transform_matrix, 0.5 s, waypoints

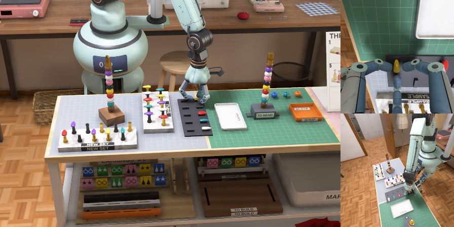R 360 337 16, -1 -1 -100, 87 -49 -1, 26, tips 0 -20 132, 18 10 133, -19 11 133. Base. Camera 1926 93 965, -84 8 -54, 8 100 1
matrix: 0.492 0.870 -0.009 0.360 0.870 -0.492 -0.006 0.337 -0.010 -0.005 -1.000 0.016; gripper: 0.026; thumb: 0.000 -0.020 0.132; index: 0.018 0.010 0.133; middle: -0.019 0.011 0.133
base: 0.000 0.000 0.000

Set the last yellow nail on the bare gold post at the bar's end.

matrix: 0.493 0.870 -0.010 0.360 0.870 -0.493 -0.005 0.337 -0.010 -0.006 -1.000 0.014; gripper: 0.010; thumb: 0.000 -0.014 0.132; index: 0.009 0.005 0.133; middle: -0.011 0.007 0.133
base: -0.001 0.000 0.000
